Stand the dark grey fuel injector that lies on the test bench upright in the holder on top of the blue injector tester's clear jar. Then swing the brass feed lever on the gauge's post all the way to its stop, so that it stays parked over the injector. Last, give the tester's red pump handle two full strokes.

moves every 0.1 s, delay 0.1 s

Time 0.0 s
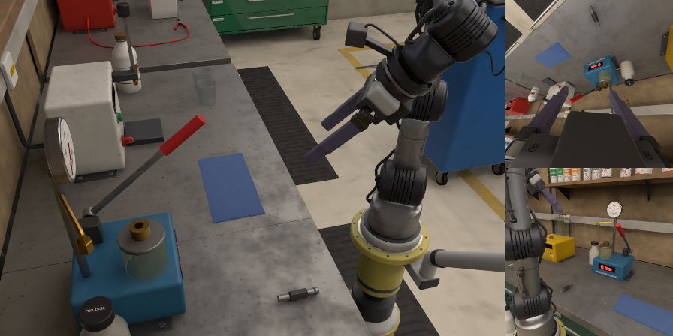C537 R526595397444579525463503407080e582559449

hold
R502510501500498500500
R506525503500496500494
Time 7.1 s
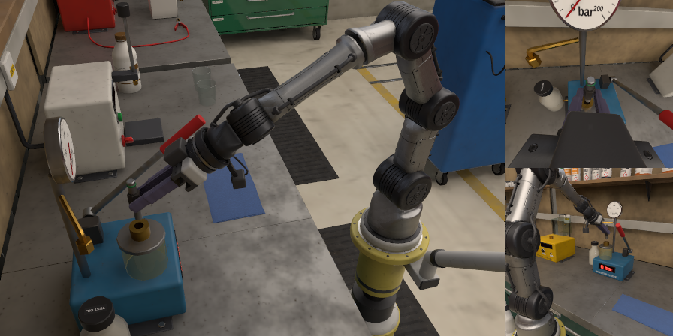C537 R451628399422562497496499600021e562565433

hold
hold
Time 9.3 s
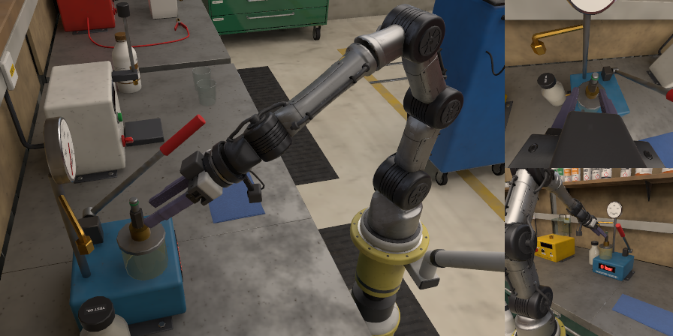C537 R459630395422562501502500600035e565567432

R488487456500510498500
R484488457500509499491
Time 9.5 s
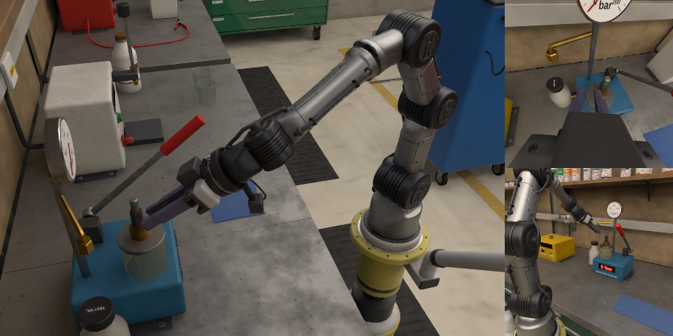C537 R458627387423563507509500600018e561567426

R480490458500509500500
R475491460499509500493
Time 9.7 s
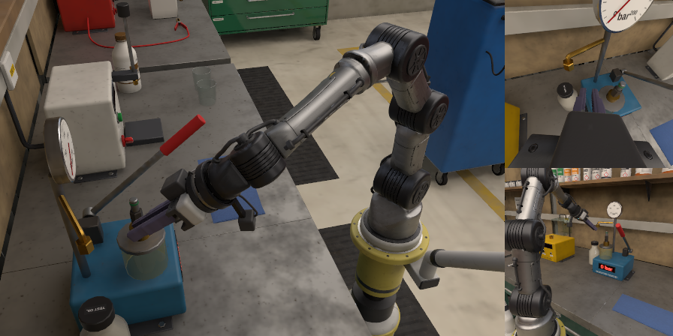C537 R455624377424564513517500599007e555570418

R469494467499509499500
R466496476500510499500
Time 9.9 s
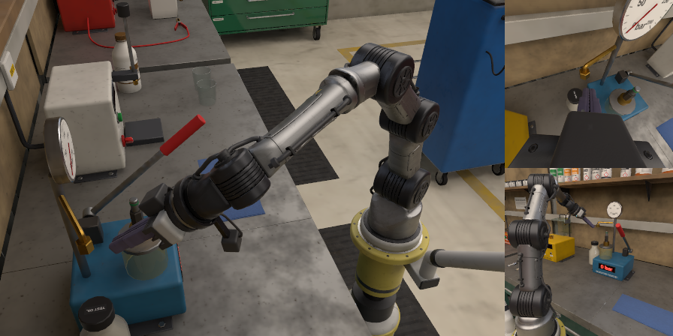C537 R450622368426564518524500597000e547575409

R469500489500508500500
R476502501500504500500
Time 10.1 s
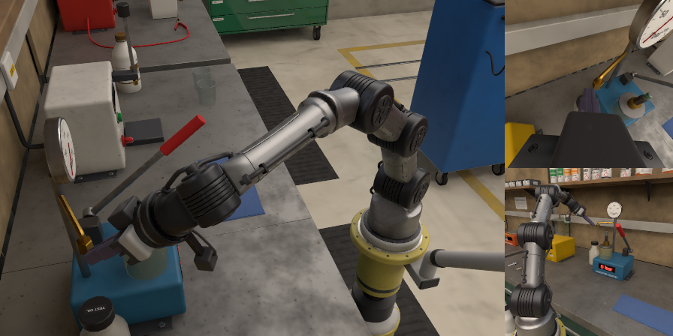C537 R443621362428566524531500595000e539583400

R486501504500502500500
R495501502
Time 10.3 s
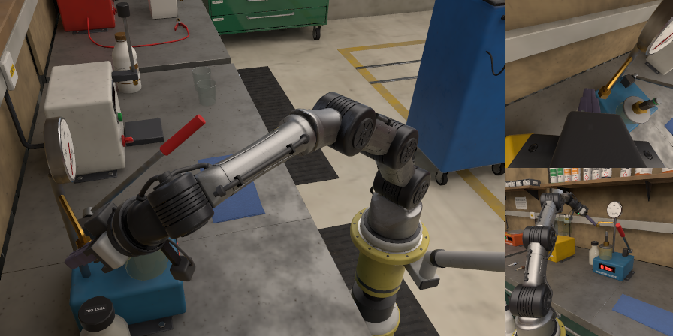C537 R437622362430566526535500594000e533587397

hold
hold
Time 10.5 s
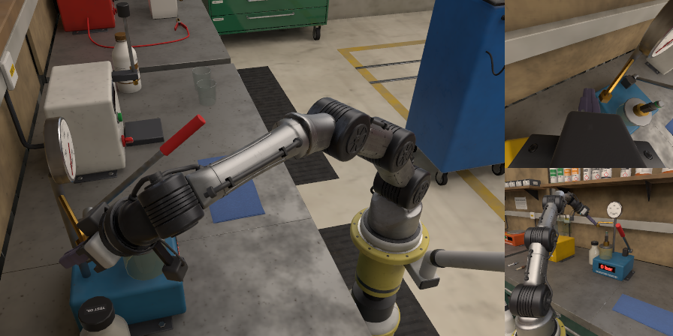C537 R436622363430566527535500593000e532588396

R504499506500498501500
R510499512500496501500
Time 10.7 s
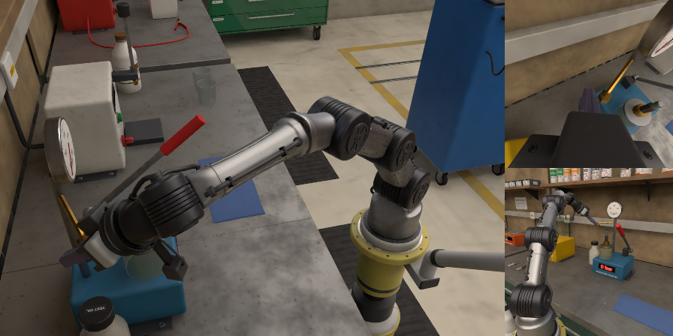C537 R436622363430566527535500594000e532588396

R517499517500493500500
R521501520500491499500
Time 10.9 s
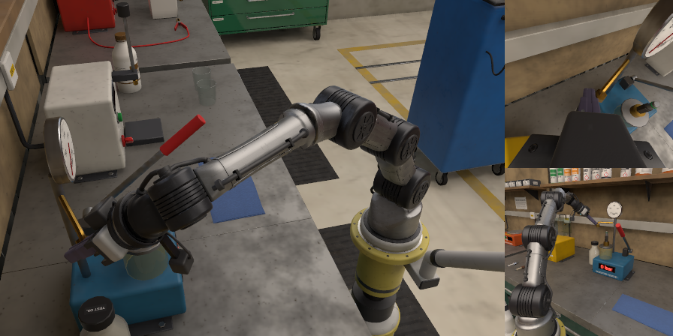C537 R438621365428565525532500595000e536584400

R519501525500490500500
R517501526500489500500
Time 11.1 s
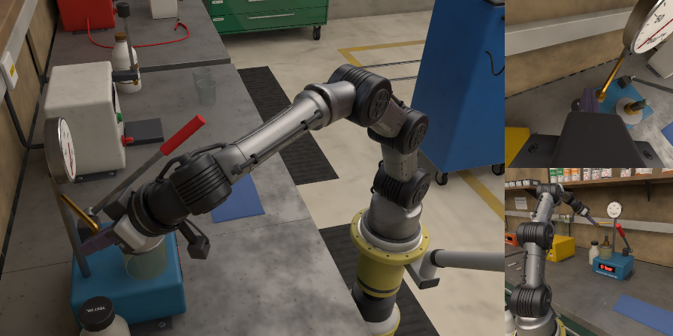C537 R443622369427566519526500597000e542578407

R515500527500489500500
R512500528500489499500
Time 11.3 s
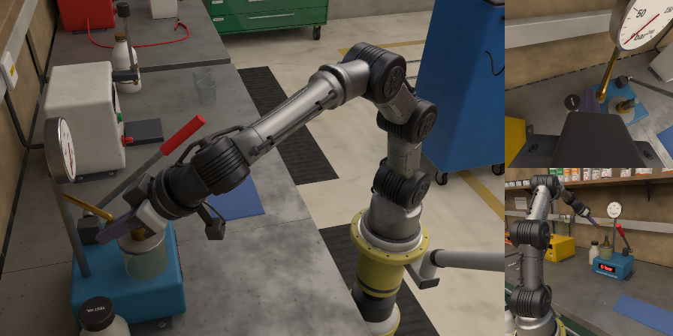C537 R446622375425565513518500598000e548573414

R508500529501489499500
R505500528501489500500
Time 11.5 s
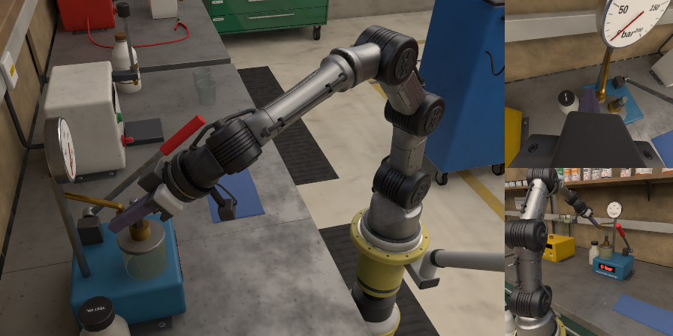C537 R449622381425565507509500600000e553569421

R502500523500491500500
R500500518500494500500
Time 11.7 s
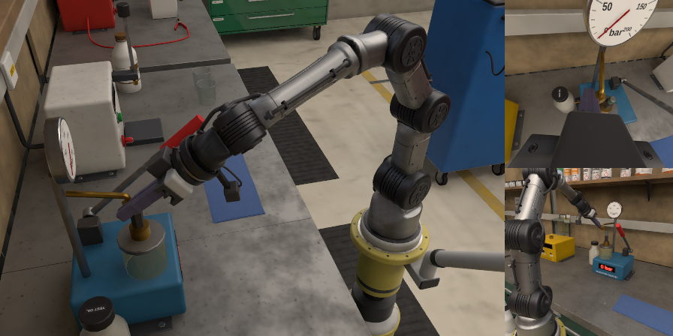C537 R450622387424565501500500600000e557567427

R499500513500496500500
R499499509500497500500
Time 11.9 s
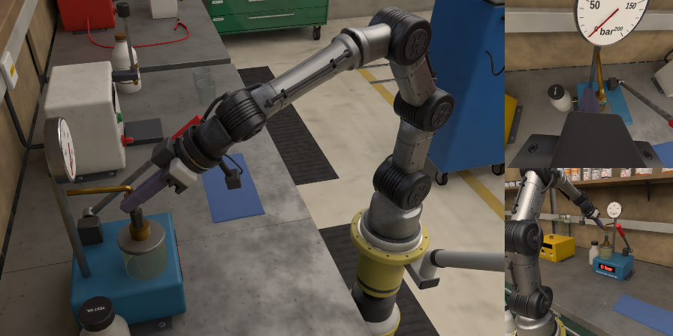C537 R450622391424565497495500600000e559566430

R499500505
hold
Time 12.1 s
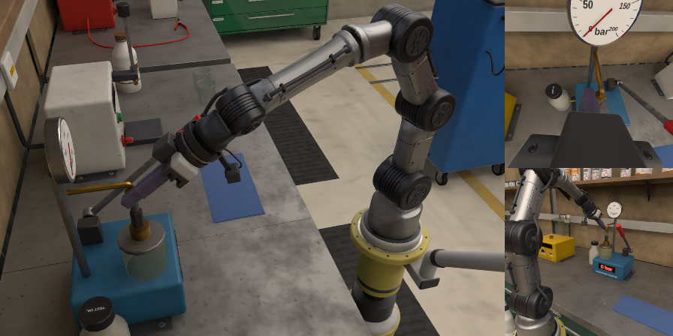C537 R450622393425565495493500600000e560566431

hold
R512491499501499499500
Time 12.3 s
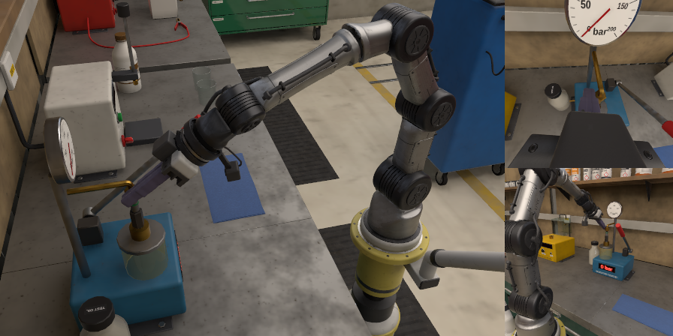C537 R450622394425565494492500600000e560566431

R524480500503497498510
R531469507507494495509
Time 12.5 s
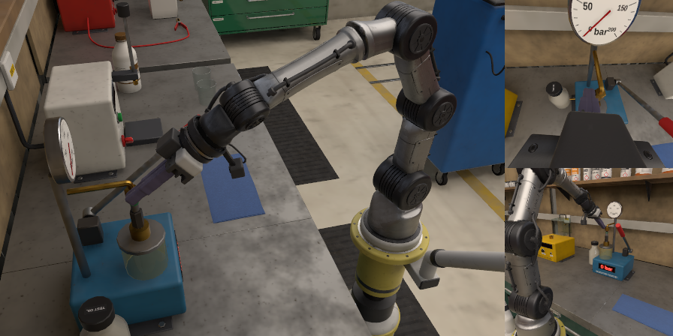C537 R454619393425566494491499600000e562565432

R532468516512491491526
R525469528514488489500
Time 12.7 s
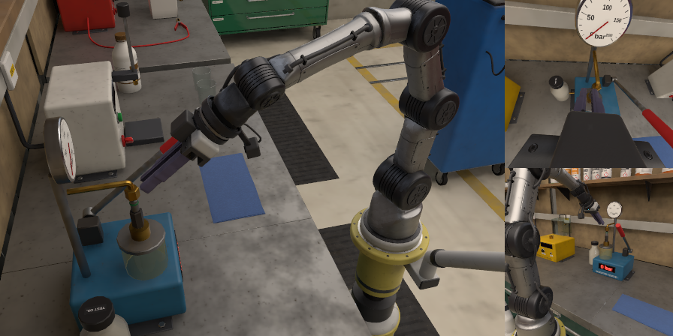C537 R460612396428570495486493599008e567563434

R516476539515487488540
R504488546516487488527
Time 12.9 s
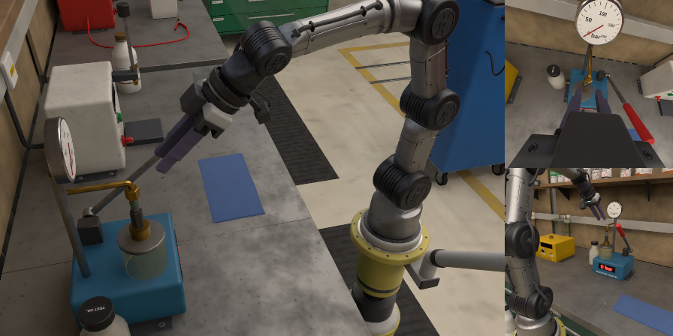C537 R465606403435576496475484596032e571561437

R494502550515488489500
R490517548513489490500
